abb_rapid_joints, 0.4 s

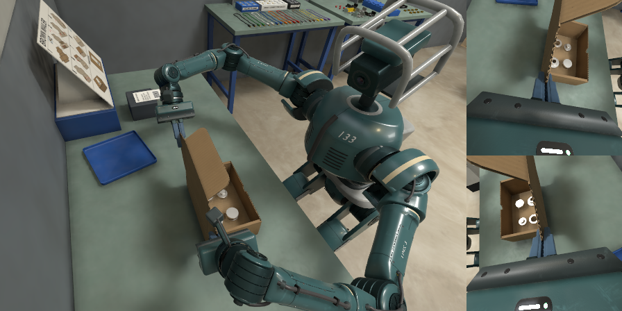R joints 106 49 -99 80 139 -72 -62, 532 -167 164, 2 71 -71, 100 -3 -1, 2. L joints 76 38 -48 74 109 -94 -54, 543 157 164, -3 -71 -70, -100 4 0, 2. Torso joints 248. Base. Camera 662 418 717, -33 -62 -71, -92 39 9
T_ROB_R: MoveAbsJ [105.9,48.9,-98.7,79.9,138.8,-71.8,-62.1], vmax, fine, tool0;
T_ROB_R: g_MoveTo 2.0;
T_ROB_L: MoveAbsJ [76.5,37.9,-48.2,73.7,108.8,-94.1,-54.2], vmax, fine, tool0;
T_ROB_L: g_MoveTo 2.3;
Set_torso [247.9];
Set_base [0.0,0.0,0.0];

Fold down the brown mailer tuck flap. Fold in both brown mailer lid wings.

T_ROB_R: MoveAbsJ [108.7,53.8,-100.5,90.1,133.8,-62.6,-49.3], vmax, fine, tool0;
T_ROB_R: g_MoveTo 0.0;
T_ROB_L: MoveAbsJ [73.6,42.9,-47.3,84.4,106.1,-86.8,-42.1], vmax, fine, tool0;
T_ROB_L: g_MoveTo 0.1;
Set_base [0.0,-0.1,0.0];
